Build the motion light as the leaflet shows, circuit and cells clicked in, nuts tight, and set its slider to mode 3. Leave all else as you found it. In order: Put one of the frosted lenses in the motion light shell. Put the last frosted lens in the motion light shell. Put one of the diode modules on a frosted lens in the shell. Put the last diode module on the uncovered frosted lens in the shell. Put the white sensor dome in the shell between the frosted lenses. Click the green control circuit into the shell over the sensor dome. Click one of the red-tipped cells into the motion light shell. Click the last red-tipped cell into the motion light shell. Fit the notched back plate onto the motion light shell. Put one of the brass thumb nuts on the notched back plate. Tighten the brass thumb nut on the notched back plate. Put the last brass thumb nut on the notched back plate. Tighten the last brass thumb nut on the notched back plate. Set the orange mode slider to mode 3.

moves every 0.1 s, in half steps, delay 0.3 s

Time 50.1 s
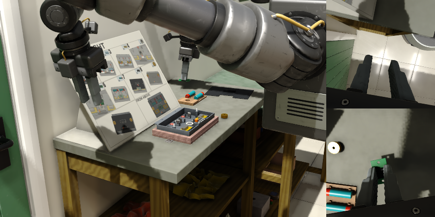C521 R517614620486599503519500598011e586532615 L459582468514597522585500447027e471507394

R500500395499462498500
R501500392497462499500
R501500392497462499500
R501500392500462500500
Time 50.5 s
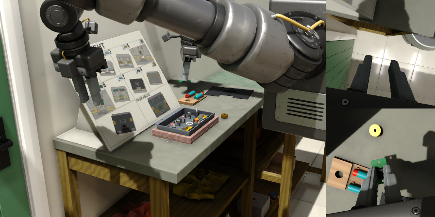C521 R517612603486599500494499600011e585528614 L459582468514597522585500447027e471507394

R499500393500462500500
R501500392499462498500
R501498392497460499500e452490463
R500498395498460501500e449490458
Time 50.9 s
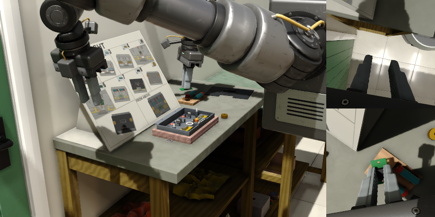C521 R517612581487599496467499594011e578528610 L459582468514597522585500447027e471507394

R502500394500462500500e447492455
R502500394500462500500e444496450
R501500397500462500500e446494446
R499500398497464499500
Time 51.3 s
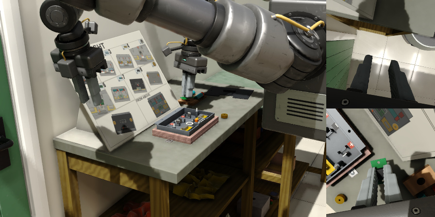C521 R517611558489599492442500581011e568526603 L459582468514597522585500447027e471507394

R501500416497468499500
R501502436500474500500
R501512460500484500500
R501520478
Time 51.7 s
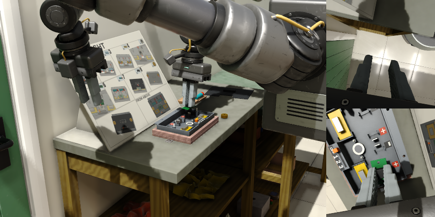C521 R517612536491599489422500563011e557525591 L459582468514597522585500447027e471507394

R500518493
R499510498
R500504500
hold
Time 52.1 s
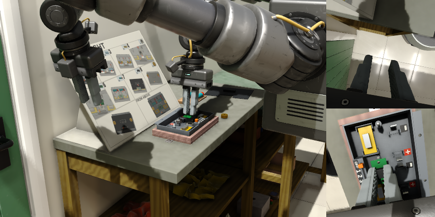C521 R517614526493599488415500552011e551526585 L459582468513597522585500447027e471507394

hold
R500506500
R502510499
R502514499
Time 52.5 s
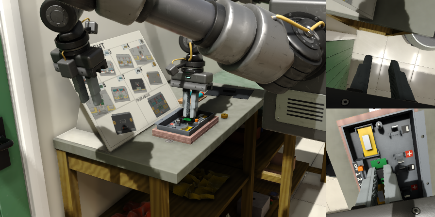C521 R517615526493599488415500552011e551527585 L459582468514597522585500447027e471507394

R500514500
R500514500
R500512500
R500514500
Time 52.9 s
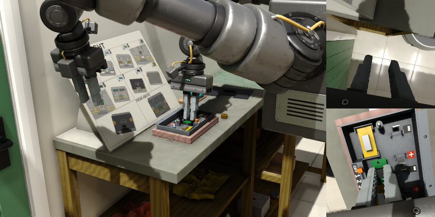C521 R517618526493599488415500552011e550529585 L459582468514597522585500447027e471507394

R500522500
R500528500
R500534500
R500536500
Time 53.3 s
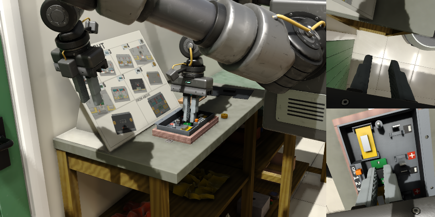C521 R517619526492599488415500552011e550530585 L460581468513597522585501447027e471507394

R500532500
R502524499
R502514499
R502508499
R502502499
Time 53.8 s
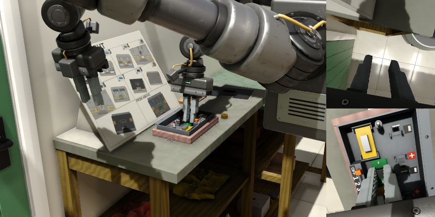C521 R517619526492599488415499552011e550531585 L460581468513597522585501447027e471507394

hold
hold
hold
hold
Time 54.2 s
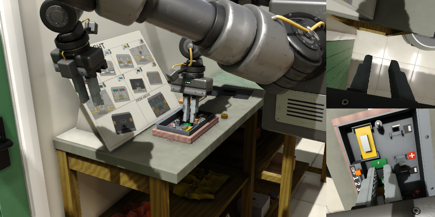C521 R517619526493599488415500552011e550531585 L459582468514597522585500447027e471507394

R500502500500500500510
R500502500500500500508
hold
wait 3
R502488499
